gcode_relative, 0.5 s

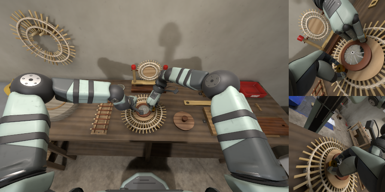R 507 -52 78, 1 -1 -100, -75 67 -1, 13, tips 15 22 105, 12 56 106, 5 38 53, -8 37 47. L 512 61 77, -1 0 -100, -97 23 1, 15, tips 13 -19 105, 13 -55 105, 6 -38 52, -8 -36 47. Base. Head 0 50. Camera 133 1 649, 63 0 -77, 0 -100 0

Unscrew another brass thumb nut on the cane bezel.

T1 G91 G1 X-0.4 Y1.5 Z-0.1 A0.3 B0.0 C-42.0 S20.2
T1 M100 (thumb) -2.9 -3.8 -0.2
T1 M100 (index) 0.2 3.3 -0.5
T1 M100 (middle) 0.0 -1.8 7.7
T1 M100 (ring) 0.0 -2.1 7.2
T2 G91 G1 X-0.7 Y-1.1 Z-0.3 A-0.3 B0.0 C-53.7 S19.7
T2 M100 (thumb) 0.2 1.0 -0.5
T2 M100 (index) -0.1 -2.7 0.0
T2 M100 (middle) 0.0 1.2 8.4
T2 M100 (ring) 0.0 1.4 6.8
